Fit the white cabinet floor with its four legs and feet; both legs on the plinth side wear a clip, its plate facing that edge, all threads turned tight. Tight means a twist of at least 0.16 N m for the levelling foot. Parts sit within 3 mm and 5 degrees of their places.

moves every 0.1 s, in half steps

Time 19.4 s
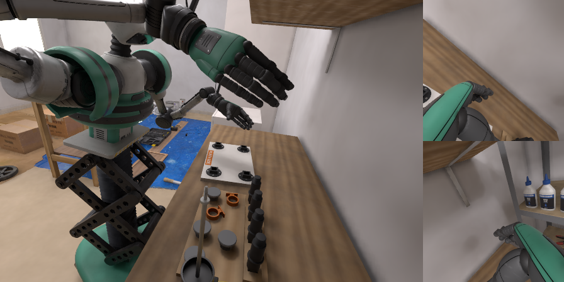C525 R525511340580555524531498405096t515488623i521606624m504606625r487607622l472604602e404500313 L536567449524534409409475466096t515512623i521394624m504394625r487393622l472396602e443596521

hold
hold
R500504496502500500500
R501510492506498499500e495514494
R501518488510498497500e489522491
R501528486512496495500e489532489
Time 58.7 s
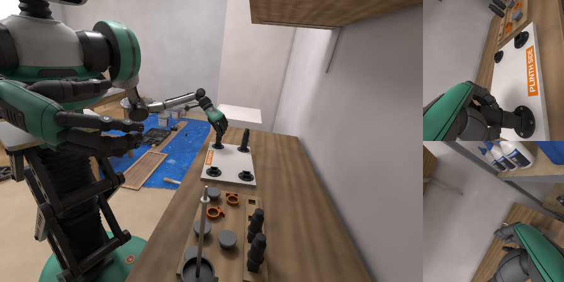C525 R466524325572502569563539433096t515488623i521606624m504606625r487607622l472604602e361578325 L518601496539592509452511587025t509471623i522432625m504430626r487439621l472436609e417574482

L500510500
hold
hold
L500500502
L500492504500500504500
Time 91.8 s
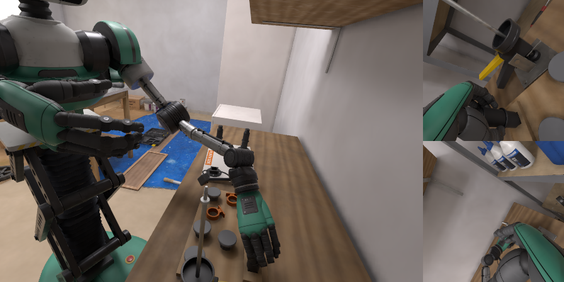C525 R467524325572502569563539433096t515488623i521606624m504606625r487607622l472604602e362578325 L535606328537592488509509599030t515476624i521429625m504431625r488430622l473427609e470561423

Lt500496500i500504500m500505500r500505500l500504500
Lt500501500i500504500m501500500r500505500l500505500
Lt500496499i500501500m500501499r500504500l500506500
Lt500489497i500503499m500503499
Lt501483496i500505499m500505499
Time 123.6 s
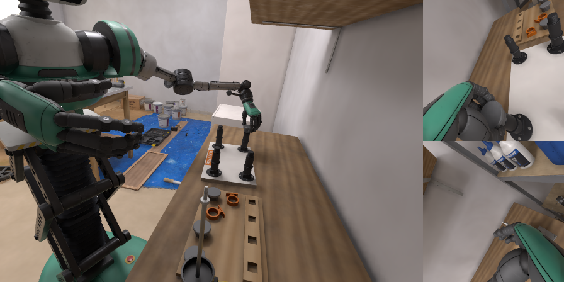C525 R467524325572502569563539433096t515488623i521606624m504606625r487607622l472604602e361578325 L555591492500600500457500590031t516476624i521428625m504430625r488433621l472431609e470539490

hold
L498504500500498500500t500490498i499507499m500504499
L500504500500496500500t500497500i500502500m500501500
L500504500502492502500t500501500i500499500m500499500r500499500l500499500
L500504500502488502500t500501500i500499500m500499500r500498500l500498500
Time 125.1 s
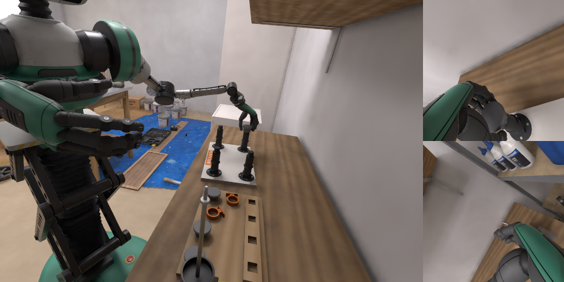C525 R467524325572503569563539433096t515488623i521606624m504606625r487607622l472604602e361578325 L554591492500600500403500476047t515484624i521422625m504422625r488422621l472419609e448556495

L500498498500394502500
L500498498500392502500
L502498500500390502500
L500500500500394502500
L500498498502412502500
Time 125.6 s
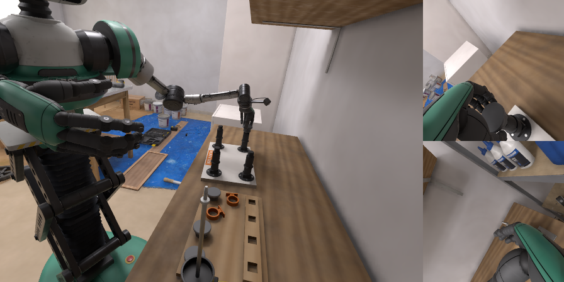C525 R467524325572503569563539433096t515488623i521606624m504606625r487607622l472604602e361578325 L555590492501600499466500406047t515484624i521422625m504422625r488422621l472419609e462557482

L500498498502434502500
L498498500500462502500
L498500500
hold
hold
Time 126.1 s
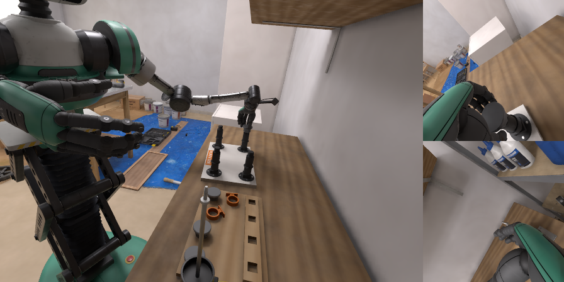C525 R467524325572502569563539433096t515488623i521606624m504606625r487607622l472604602e361578325 L555590492500600500496500400047t515484624i521422625m504422625r488422621l472419609e470555475

L500500500500502502500t500497500i500502500m500502500r500503500l500502500
Lt500495500i500505500m500505500r500505500l500504500
L500498500500502500500r500505500l500504500
L500498500500504500500t499496500i500504500m500504500r500505500l500504500
Lt499502500i500499500m500504500r500505500l500504500
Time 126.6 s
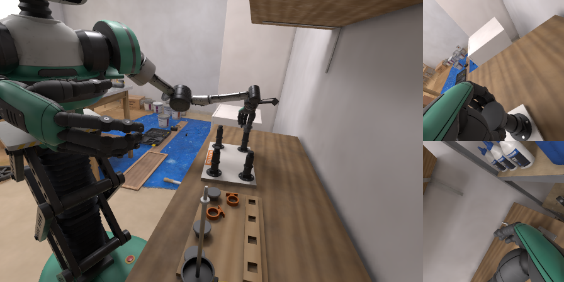C525 R467524325572502569563539433096t515488623i521606624m504606625r487607622l472604602e361578325 L555590492500600500494500400038t515480624i521426625m504427625r488427621l472424609e469555476

L500500500500504500500m500504500r500505500l500504500
Lm500504500r500505500l500504500
L500500500500504500500m500502500r500505500l500505500
L500500500500506500500t501493500i499503500r499500500l500502500
L498502500500512500500t501486498i499506499m500501499r500498500
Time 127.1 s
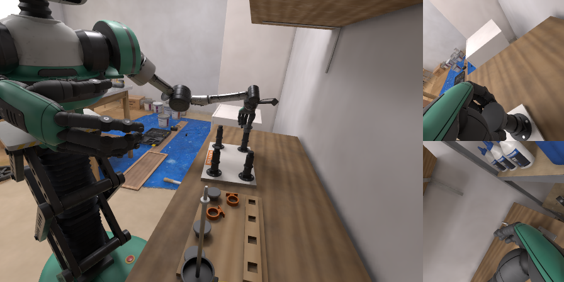C525 R467524325572502569563539433096t515488623i521606624m504606625r487607622l472604602e361578325 L555590492499600500491500400038t515482624i521426625m504431625r487434622l472430609e469555476

L498502500500528500500t501485498i500507499m501503499
L500504500500546500500t500489498m501505498e464506541
L500504502498572500500t499492499i500506500m501507499r500502500l500502500
L498504500498592500500t499490498i500507499
L500504500498600500500t500488498i499508499
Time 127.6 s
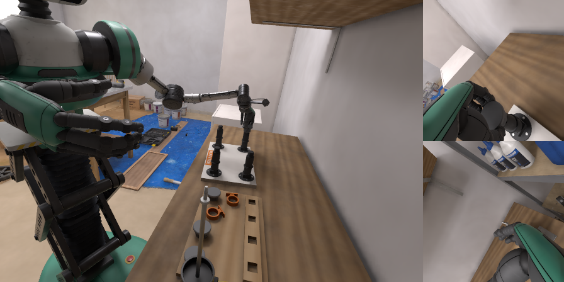C525 R466524325572502569563539433096t515488623i521606624m504606625r487607622l472604602e361578325 L555591492499600500443500418033t516477624i521428625m504430625r487433622l472431609e458557487

L500504500498602500500t500486497m500507498
L500504500498602500500
L500506500498602500500
L500506500498600500500
L500506502498596500500
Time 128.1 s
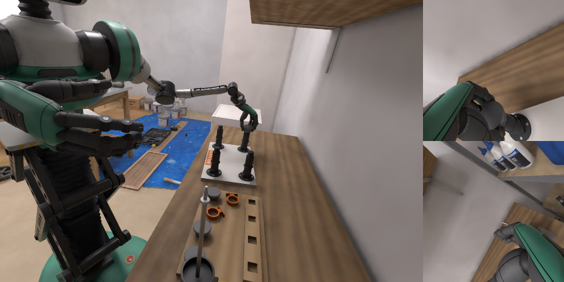C525 R466524325572502569563539433096t515488623i521606624m504606625r487607622l472604602e361578325 L555591492499600500400499496033t516477624i521428625m504430625r487434622l472432609e448554497

L500506502498594500500
L500506502498594500500
L500506500498596500500
L498508500498594502500
L498508500498582502500
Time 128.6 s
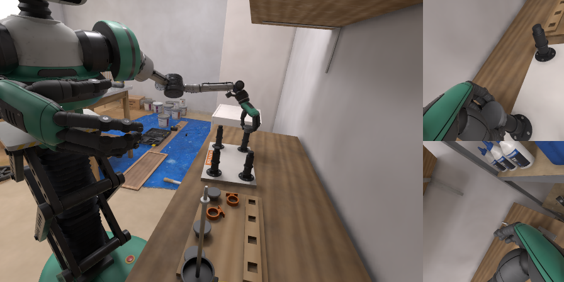C525 R466524325572502569563539433096t515488623i521606624m504606625r487607622l472604602e361578325 L555591492500600500432500573032t516476624i521428625m504431625r487434622l472432609e460544496

L498506502500562500500t498487497
L498506504500536500500
hold
hold
hold
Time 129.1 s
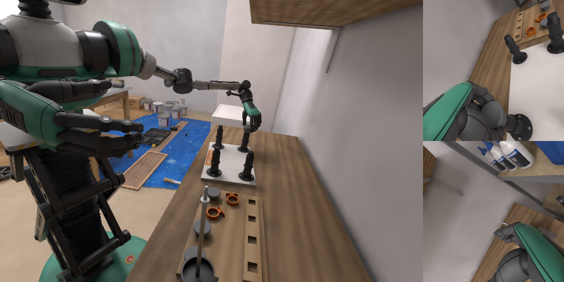C525 R466524325572502569563539433096t515488623i521606624m504606625r487607622l472604602e361578325 L555591492501600500457501590032t515476624i521428625m504430625r487434622l472432609e469538491

L500500500500500500500
hold
hold
hold
hold
L498504500500498502500t500492499i500505499m500505499
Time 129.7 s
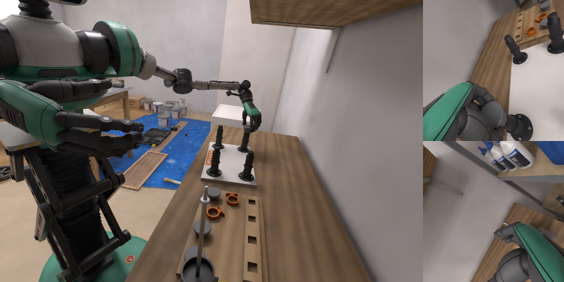C525 R466524325572502569563539433096t515488623i521606624m504606625r487607622l472604602e361578325 L555591492501600500457501590032t514476624i521428625m504430625r487434622l472432609e469538491

L498506500500496504500t500498500i500501500m500501500
L498506500502494502500t500501500i500499500m500499500r500499500l500499500
L498504500502490502500t500501500i500498500m500498500r500498500l500498500
L500504500500478502500t500501500i500498500m500498500r500497500l500497500
L500500500500464500500t500502500i500497500m500497500r500497500l500497500
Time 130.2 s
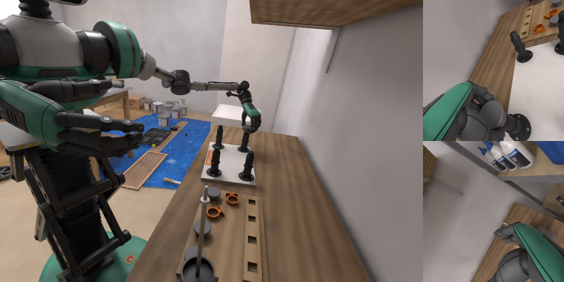C525 R467524325572503569563539433096t515488623i521606624m504606625r487607622l472604602e361578325 L555592492499600500445500584037t514479624i521426625m503428625r487432622l472429609e466540493

L500498498500440500500t500505500i500495500m500494500r500492500l500492500
L498496500500420500500t501505500i500496500r500490500l500490500
L498496500500414500500
L500496500500414500500t501502500
L500496498500416500500
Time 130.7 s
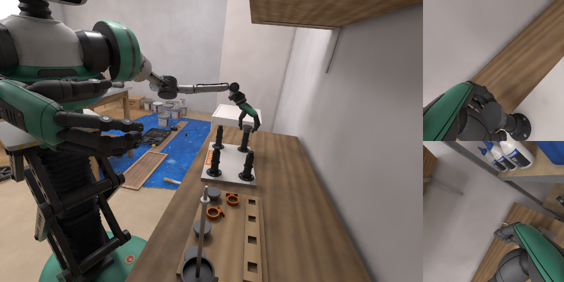C525 R466524325572502569563539433096t515488623i521606624m504606625r487607622l472604602e361578325 L554592492499600500404499527047t515484624i521422625m503422625r487421622l472419609e450549499

L500496498500418500500
L500496498500416500500
L500496500500412500500
L500498500500408500500
L500500500500404500500
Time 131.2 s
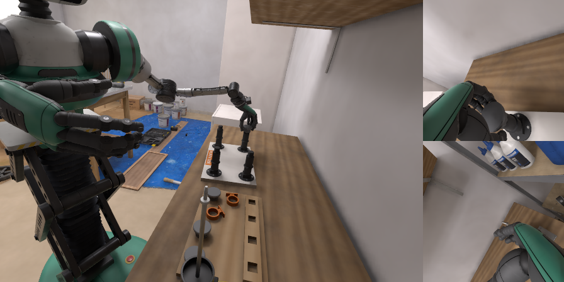C525 R466524325572502569563539433096t515488623i521606624m504606625r487607622l472604602e361578325 L554591492500600499413500450047t515484624i521422625m503422625r487421622l472419609e449553497

L500500500500400502500
L500500500500400502500
L500498500502400502500
L500498500502402502500
L500498500500416502500
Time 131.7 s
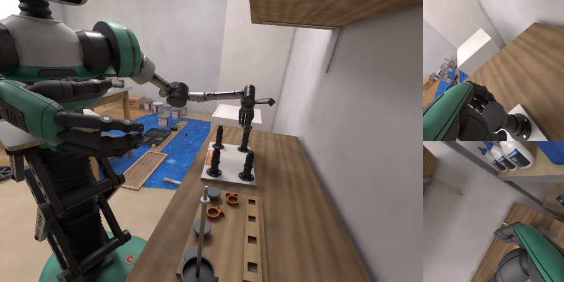C525 R467524325572503569563539433096t515488623i521606624m504606625r487607622l472604602e361578325 L555591492501600500485500401047t515484624i521422625m503422625r487421622l472419609e465553484

L500500500500438502500
L498500500500466502500
L498498500500488502500
hold
hold
L500500500t500497500i500503500m501503500r500503500l500502500
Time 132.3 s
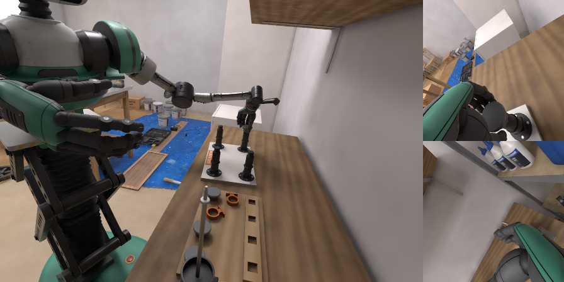C525 R466524325572502569563539433096t515488623i521606624m504606625r487607622l472604602e361578325 L555591492500600500506500400047t515484624i521422625m503422625r487421622l472419609e472551477

L500500500500502500500t500495500i500505500m501505500r500505500l500504500
Lm500505500r500505500l500504500
L500500500500504498500t500496500i500504500m500505500r500505500l500504500
Lt500502500i500499500m500505500r500505500l500504500
L500500500500502500500i500499500m500505500r500505500l500504500
